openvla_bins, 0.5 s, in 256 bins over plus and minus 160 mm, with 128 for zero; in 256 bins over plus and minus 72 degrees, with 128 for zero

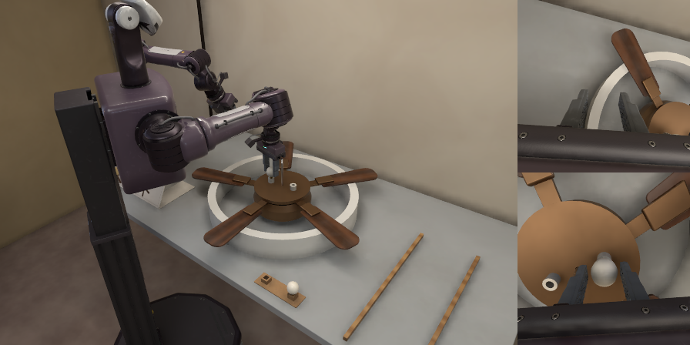R 46 -7 1497, 4 85 53, -60 -40 69, 43. L -96 -222 1607, 47 52 72, 78 15 -61, 41. Base. Camera 944, -4 -85 -53

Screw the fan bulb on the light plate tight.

128 127 128 125 70 92 99 128 128 128 128 128 128 94 128 128 128
